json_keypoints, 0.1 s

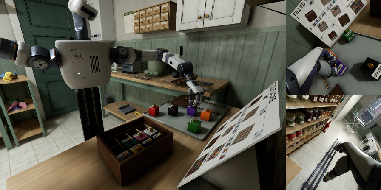R 444 -392 355, 0 0 -100, 42 -91 0, 96, tips 15 -12 123, 21 106 124, 4 106 125, -13 107 122, -28 104 102. L 502 482 72, 0 -1 -100, -100 5 0, 6, tips 15 -35 124, 24 -57 125, 6 -57 125, -9 -40 62, -21 -39 55. Base. Camera 970 -127 376, -82 48 -32, 51 86 -1
{"right": {"points": [444.5, -392.4, 474.6, 420.1, -339.7, 354.7, 468.7, -445.0, 354.6], "thumb": [14.9, -12.0, 123.1], "index": [21.1, 105.7, 124.2], "middle": [4.0, 106.3, 125.3], "ring": [-12.5, 106.7, 121.6], "little": [-28.1, 104.4, 102.2]}, "left": {"points": [502.1, 482.8, 192.0, 489.4, 482.7, 72.0, 515.5, 481.4, 72.1], "thumb": [14.9, -35.4, 123.8], "index": [23.6, -56.6, 125.2], "middle": [6.3, -56.5, 124.7], "ring": [-9.4, -40.3, 61.7], "little": [-20.8, -39.3, 55.5]}, "base": [0.0, 0.0, 0.000]}

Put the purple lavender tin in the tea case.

{"right": {"points": [444.5, -392.4, 474.7, 420.0, -339.7, 354.7, 468.7, -445.0, 354.6]}, "left": {"points": [502.0, 482.7, 216.0, 492.5, 482.6, 96.0, 512.5, 481.6, 96.1], "thumb": [15.8, -38.5, 122.7], "index": [23.4, -54.4, 124.0], "middle": [5.7, -55.5, 123.8], "ring": [-10.4, -41.0, 60.7], "little": [-20.8, -40.3, 54.5]}, "base": [0.0, -0.1, 0.000]}
